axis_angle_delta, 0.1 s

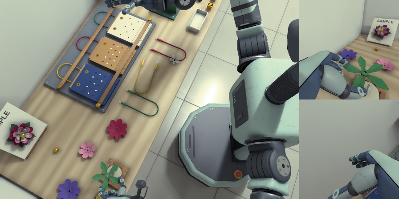R 550 -212 361, 79 61 9, 60 -73 -32, 81, tips 13 -10 103, 18 89 104, 3 90 105, -11 90 102. L 568 278 57, 36 -68 -65, -89 -46 -1, 38, tips 14 -4 104, 13 -72 105, 6 -38 54, -8 -36 48. Base. Camera 434 296 945, 1 -35 -94, -100 -3 0

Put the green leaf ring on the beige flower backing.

right position: 0.0 0.0 0.0; rotation: -0.57 0.82 -0.09 0.1
left position: -1.4 -0.8 -0.3; gripper: 2.3; thumb: 0.1 -0.8 0.0; index: 0.1 0.9 0.0; middle: 0.0 0.0 0.0; ring: 0.0 0.0 0.0
